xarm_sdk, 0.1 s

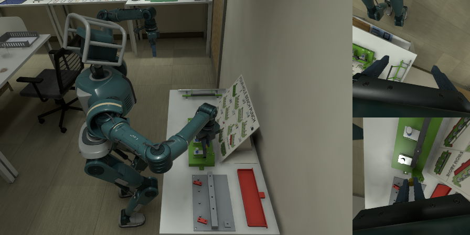R 461 -286 146, 0 0 -100, 95 30 0, 13. L 304 321 356, 0 0 -100, 0 100 0, 110. Base. Camera 217 -1004 1007, 11 73 -67, 98 -19 -4
right.set_servo_cartesian([460.6, -286.1, 145.9, 180.0, -0.1, 107.6])
right.set_gripper_position(100)
left.set_servo_cartesian([304.2, 320.8, 356.0, 180.0, 0.0, -180.0])
left.set_gripper_position(850)
base.move(0.0, 0.0, 0.0)

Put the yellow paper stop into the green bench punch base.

right.set_servo_cartesian([460.0, -232.8, 143.9, 179.9, -0.3, 107.7])
right.set_gripper_position(65)
left.set_servo_cartesian([304.3, 320.8, 355.9, 180.0, 0.0, -180.0])
base.move(-0.1, -0.2, 0.0)
